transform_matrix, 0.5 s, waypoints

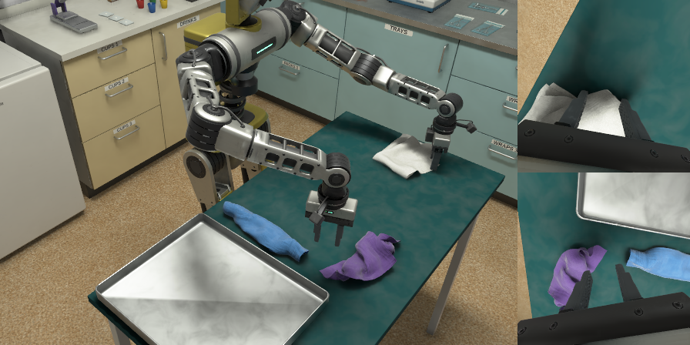R 514 -300 120, 0 1 -100, -95 -31 0, 39. L 578 306 15, 0 0 -100, 33 -94 0, 52. Base. Camera 881 -1111 1003, -45 64 -62, 81 58 1
right matrix: 0.309 -0.951 0.000 0.514 -0.951 -0.309 0.007 -0.300 -0.007 -0.003 -1.000 0.120; gripper: 0.039
left matrix: 0.944 0.330 -0.005 0.578 0.330 -0.944 -0.001 0.306 -0.005 -0.001 -1.000 0.015; gripper: 0.052
base: 0.000 0.000 0.000

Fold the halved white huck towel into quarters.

left matrix: 0.944 0.330 0.000 0.578 0.330 -0.944 -0.005 0.306 -0.001 0.005 -1.000 0.009; gripper: 0.046
